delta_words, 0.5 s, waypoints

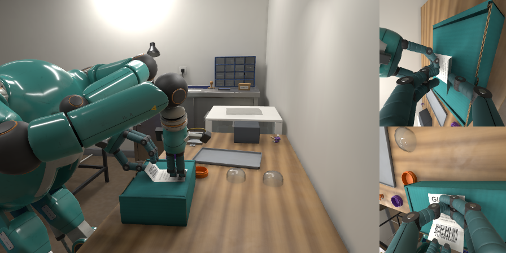R -32 279 646, 4 93 37, -12 37 -92, 0, tips 0 1 140, 12 2 144, -12 2 145. L -110 257 652, 80 59 -11, -59 81 7, 16, tips 0 19 146, 12 -14 146, -12 -13 146. Base. Camera 363, 0 24 97, 100 2 0

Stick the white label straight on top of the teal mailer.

R right 1 down 8 tipnear 1 tipright 1t500494502i500503502m500503501 L left 3 up 3 away 1 open 9t500505499i500496500m500495500 B500500500
